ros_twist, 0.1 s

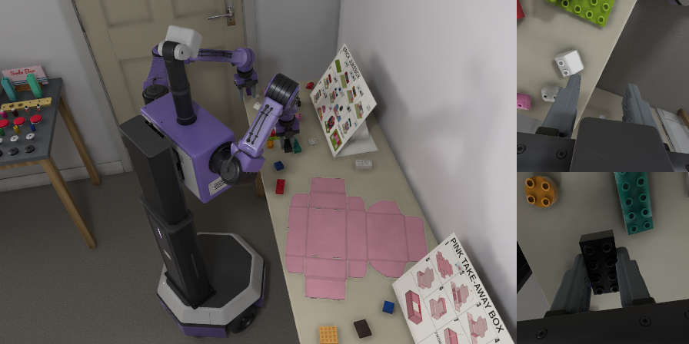R 430 -84 72, 0 0 -100, 86 -50 0, 30. L 494 245 97, 0 0 -100, -95 31 0, 48. Base. Camera -523 -1131 1479, 41 53 -74, 76 -65 -5

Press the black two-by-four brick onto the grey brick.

right_twist: {linear: {x: 0.064, y: 0.162, z: 0.001}, angular: {x: 0.00, y: 0.00, z: 0.00}}
right_gripper: {position: 0.000}
left_twist: {linear: {x: 0.162, y: 0.087, z: -0.073}, angular: {x: 0.00, y: 0.00, z: 0.00}}
left_gripper: {position: 0.048}
cmd_vel: {linear: {x: 0.000, y: 0.000}, angular: {z: 0.00}}
